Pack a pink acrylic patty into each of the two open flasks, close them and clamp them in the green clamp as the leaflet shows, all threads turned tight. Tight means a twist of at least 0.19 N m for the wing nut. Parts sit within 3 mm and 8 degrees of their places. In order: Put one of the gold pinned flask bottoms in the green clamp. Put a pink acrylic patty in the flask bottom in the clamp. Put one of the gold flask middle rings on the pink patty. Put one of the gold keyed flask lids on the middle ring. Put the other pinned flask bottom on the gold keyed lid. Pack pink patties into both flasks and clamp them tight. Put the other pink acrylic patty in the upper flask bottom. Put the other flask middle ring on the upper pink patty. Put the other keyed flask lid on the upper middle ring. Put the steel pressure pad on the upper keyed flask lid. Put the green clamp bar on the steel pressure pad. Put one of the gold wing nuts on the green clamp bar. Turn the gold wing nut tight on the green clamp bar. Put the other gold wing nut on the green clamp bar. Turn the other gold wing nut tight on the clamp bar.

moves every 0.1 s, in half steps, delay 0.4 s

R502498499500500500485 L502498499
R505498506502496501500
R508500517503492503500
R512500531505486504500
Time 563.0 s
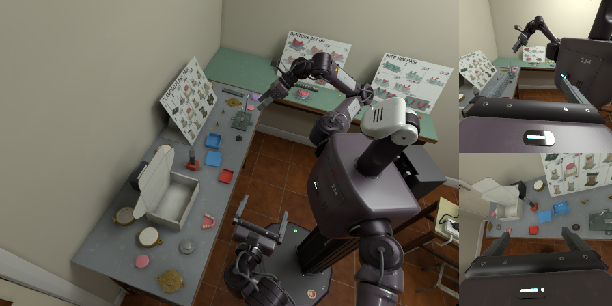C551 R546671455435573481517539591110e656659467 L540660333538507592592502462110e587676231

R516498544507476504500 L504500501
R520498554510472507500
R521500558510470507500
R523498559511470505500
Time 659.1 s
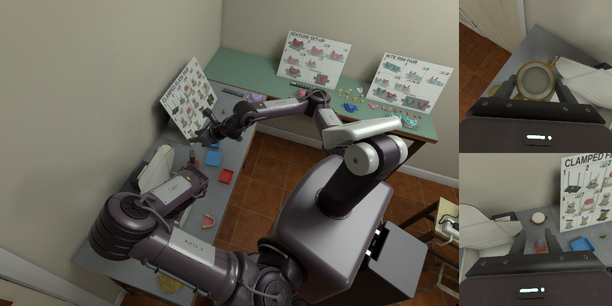C551 R477696427431564534545500589040e596646433 L448714334444582488479500598079e464606292

hold
hold
hold
hold
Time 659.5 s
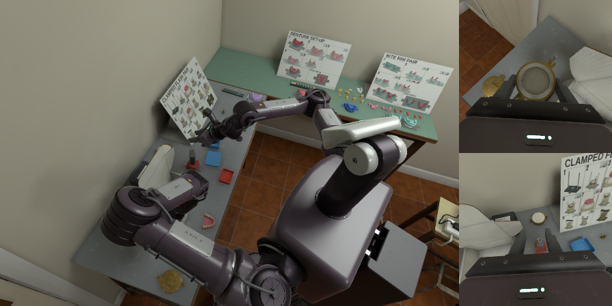C551 R477696427431564534545500589040e596647433 L450725332446582481466500594079e463615301

hold
L501498496
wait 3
R502494499 L502492499
R502482499e496484499 L502480499e501484502
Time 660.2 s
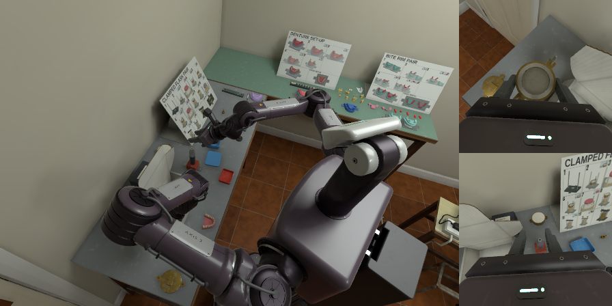C551 R477696427431564534545500589040e596647433 L450725332446582481466500594079e463616301

R502464499e496468499 L501464498e501468502
R501452496e494460498 L501450498e500458500
R501448496e494458500 L503446497e501456498
R501454496e494460500 L502452499e500458500
R502458499e496462499 L501458498e501462502
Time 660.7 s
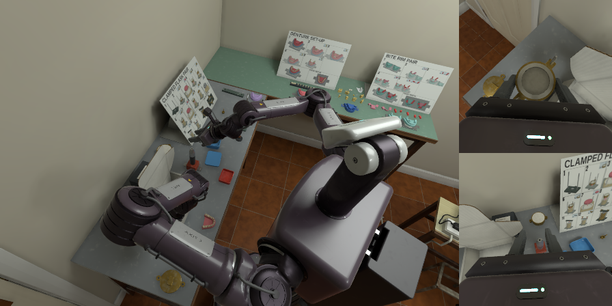C551 R478695427431564534545500589040e596645433 L450723332446582481466500594079e463614301

R502462499e496464499 L501462498e501466504
R502468499e496466499 L502466499e500468506
R501478498e496472499 L502478499e500478508
hold
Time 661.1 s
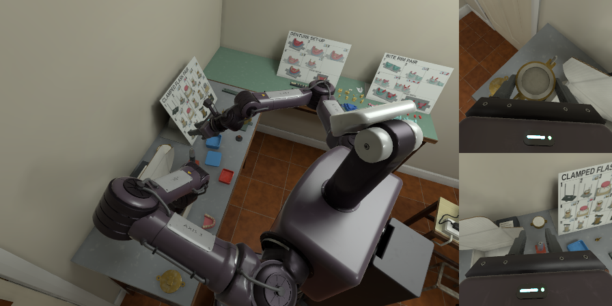C551 R478684427431564534545500589040e596636433 L450713332446582481466500594079e463604300

hold
hold
hold
hold
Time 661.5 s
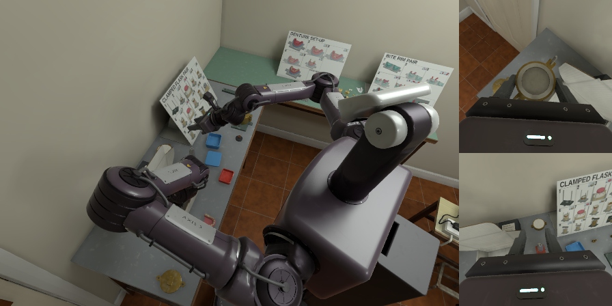C551 R478678427431564534545500589040e596628433 L450706332446582481466500594079e463597301

R503498497 B500498500
B500495500
B501489500
B501483500
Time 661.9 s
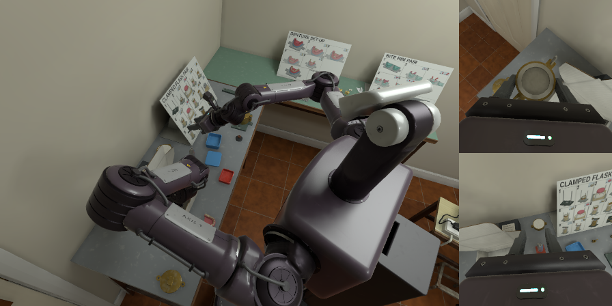C551 R477678427431564534545500589040e596628433 L450707332446582481466500594079e463597301

B501477500
B501472500
B502467500
B502462500
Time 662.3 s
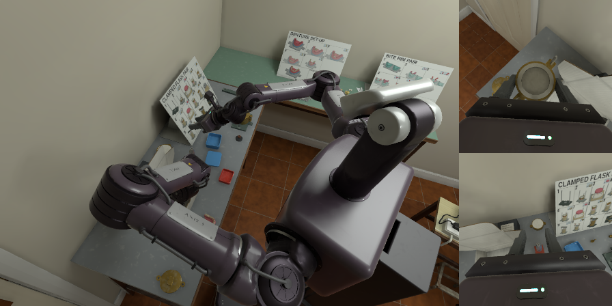C551 R479678429432564534545500589040e597628435 L451707334446582481466500594079e464597303

B502458500
B503454500
B503450500
B503446500
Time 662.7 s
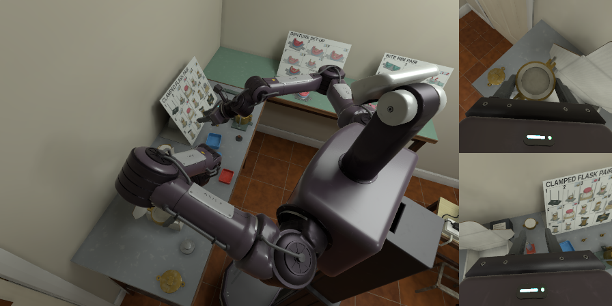C551 R489678442431564534545500589040e607628448 L461707347446582481466500594079e474597316

B503444500
B503441500
B503439501
B504438501
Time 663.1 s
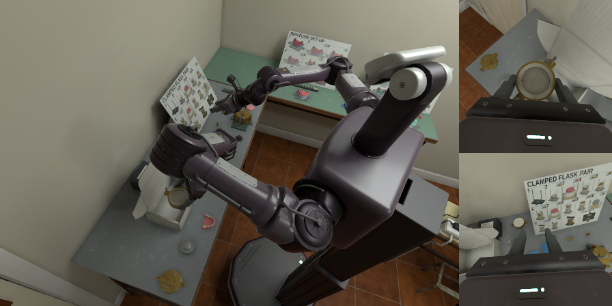C551 R500678457431564534545500589040e617628461 L472707362446582481466500594079e484597329

B504437500
B503436500
B503436500
B503437500
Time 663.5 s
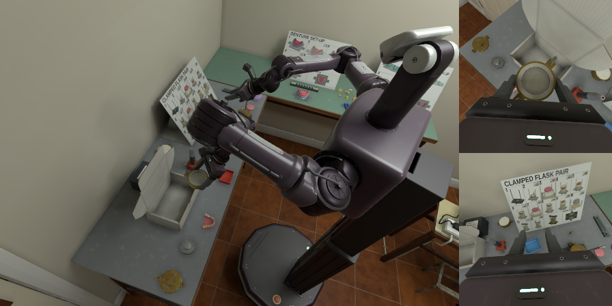C551 R516678478431564534545500589040e632628482 L488707384446582481466500594079e500597349

B503438500
B503440500
B503442500
B503445500
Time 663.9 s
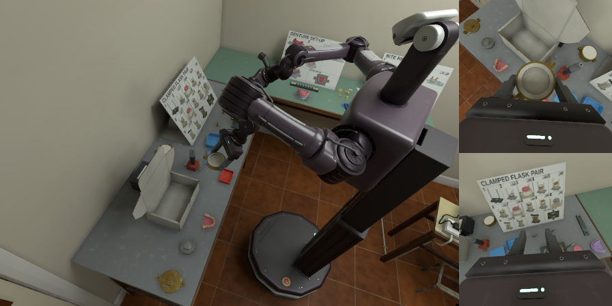C551 R535678504431564534545500589040e653628511 L507707409446582481466500594079e521597378

B503448500
B503451500
B503455501
B502460501
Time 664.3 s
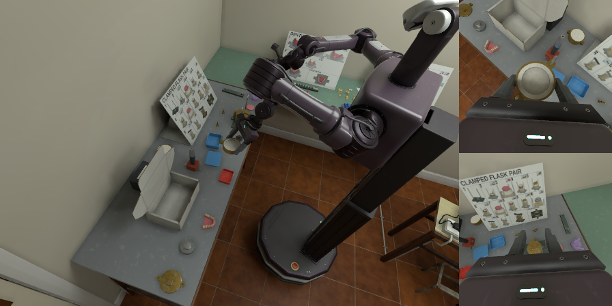C551 R549678523431564534545501589040e665628526 L521707428446582481466500594079e533597394

B502464500
B502469500
B501474500
B501480500
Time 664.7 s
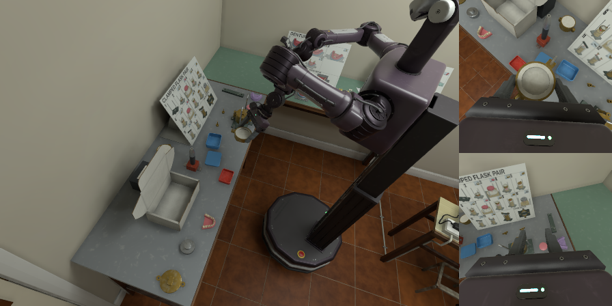C551 R561678540431564534545501590040e678628544 L534706445446582480466500594079e546597411

B501485500
B501491500
hold
hold
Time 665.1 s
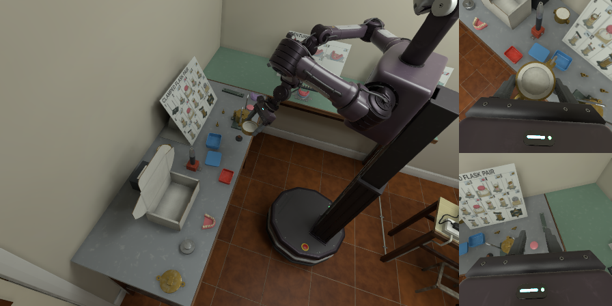C551 R570678551431564534545501590040e688628557 L542706456446582480466500594079e555597424

hold
hold
hold
hold
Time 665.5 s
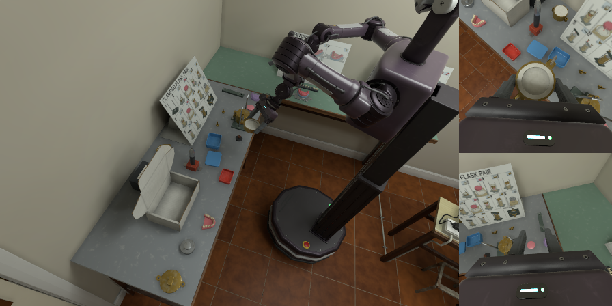C551 R571678553431564534545500590040e689628559 L543707458446582480466500594079e557597426

L496510501
L487528501
L477548502
L470564504
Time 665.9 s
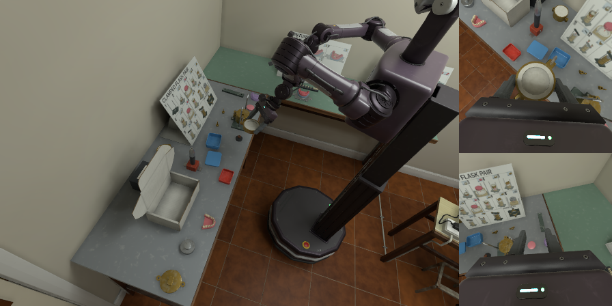C551 R571678552431564534545500590040e689628559 L543707458446582481466500594079e557597426

L465574505e491562510
L463578506e485584496
L463580506e484596483
L463580504e490598478
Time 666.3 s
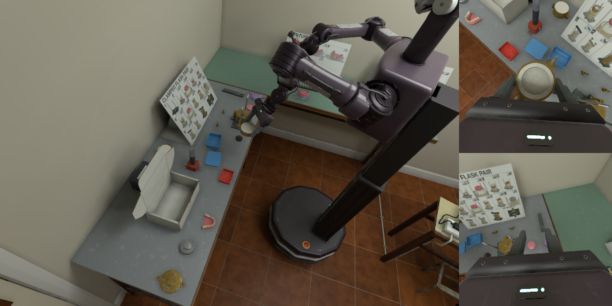C551 R571678552431564534545500589040e689628559 L539715459446582480466500594079e556602428

L468574501e499590483
L477566502e504574487
L487558502e509568490
L494550500e511556497
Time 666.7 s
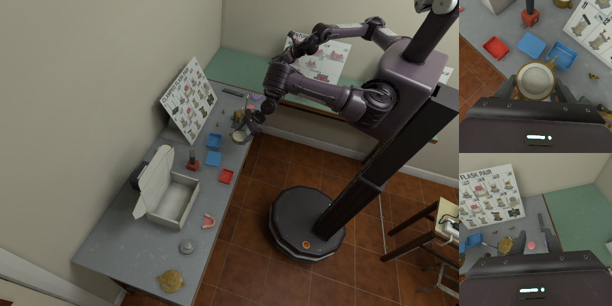C551 R571678553431564534545500589040e689628559 L531733461446582480466500594079e553619427

L499538498
L502526501
L502510501
L502500499
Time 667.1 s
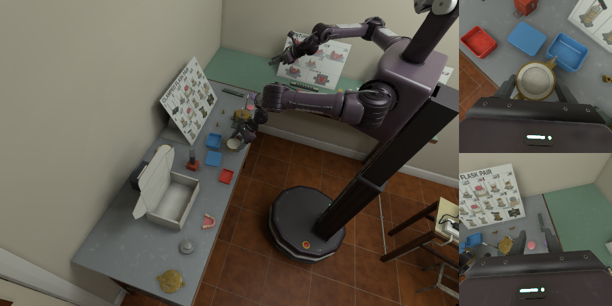C551 R571678552431564534545500590040e689628559 L526749461446582480465500594079e554636424

hold
hold
L502498499
L502502499
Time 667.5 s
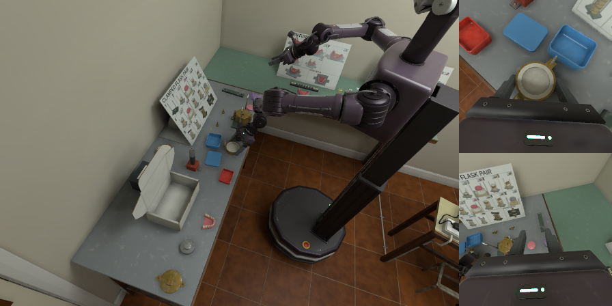C551 R571678552431564534545500590040e689628559 L526754461446582481466500594079e555642424

L502504499
L501504498
hold
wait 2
L501496498
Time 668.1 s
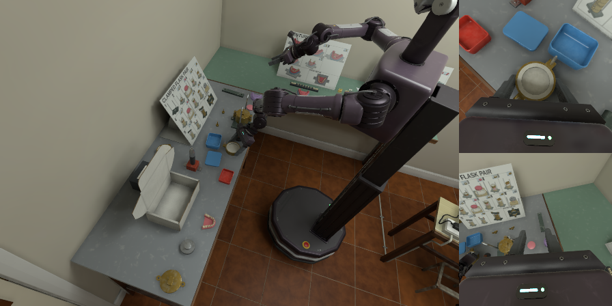C551 R571678552431564534545500590040e689628559 L526755461446582480466500594079e556642425

hold
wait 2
L502498499500500500513
hold
hold
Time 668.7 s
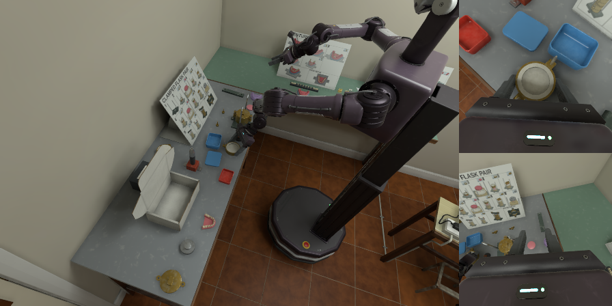C551 R571678552431564534545500590040e689628559 L526755461446582480466500594079e555642425

hold
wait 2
L501500498
hold
hold
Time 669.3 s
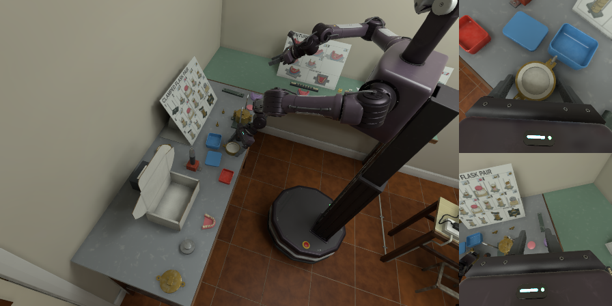C551 R571678552431564534545500589040e689628559 L526755462446582480466500594092e556642425

hold
L510486501
L522472504
L526466505501504502500
L524466503500510506496
L521472498498518508500
L516480494499526510500
